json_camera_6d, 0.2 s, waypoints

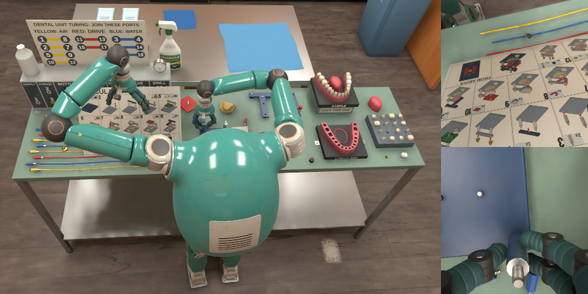R -75 -97 1725, -6 59 81, -100 -5 -4, 11, tips 0 -15 145, 12 13 147, -12 14 147. L -348 -156 1431, -6 60 80, -98 -18 6, 126, tips 0 75 145, 12 -74 147, -12 -74 147. Base. Camera 1387, 6 -59 -81
{"right": {"position": [-0.075, -0.097, 1.725], "rotation": [-0.014, 0.808, -0.588, -0.998, -0.047, -0.042], "gripper": 0.011, "thumb": [0.000, -0.015, 0.145], "index": [0.012, 0.013, 0.147], "middle": [-0.012, 0.014, 0.147]}, "left": {"position": [-0.348, -0.156, 1.431], "rotation": [-0.184, 0.782, -0.595, -0.981, -0.182, 0.064], "gripper": 0.126, "thumb": [0.000, 0.075, 0.145], "index": [0.012, -0.074, 0.147], "middle": [-0.012, -0.074, 0.147]}, "base": [0.000, 0.000, 0.000]}

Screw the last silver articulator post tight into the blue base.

{"right": {"position": [-0.074, -0.096, 1.725], "rotation": [-0.255, 0.774, -0.580, -0.965, -0.241, 0.102], "gripper": 0.000, "thumb": [0.000, -0.001, 0.138], "index": [0.012, 0.002, 0.142], "middle": [-0.012, 0.002, 0.141]}, "left": {"position": [-0.348, -0.156, 1.431], "rotation": [-0.184, 0.782, -0.595, -0.981, -0.182, 0.064], "gripper": 0.126, "thumb": [0.000, 0.075, 0.145], "index": [0.012, -0.074, 0.147], "middle": [-0.012, -0.074, 0.147]}, "base": [0.000, 0.000, 0.000]}
